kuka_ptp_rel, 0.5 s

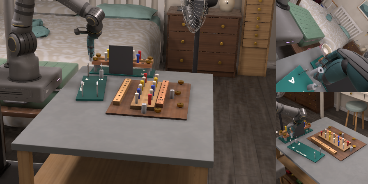R joints 35 4 29 116 32 79 -125, 350 59 119, 0 0 -100, -31 95 0, 11, tips 13 27 104, 18 51 105, 3 49 105. Torso joints 408. Base. Camera 834 -1861 662, -13 93 -34, 99 15 2

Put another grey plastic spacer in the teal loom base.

PTP_REL {A1 -0.29, A2 -0.46, A3 0.16, A4 1.29, A5 -0.97, A6 0.65, A7 -3.19}
GRIP(0.0)
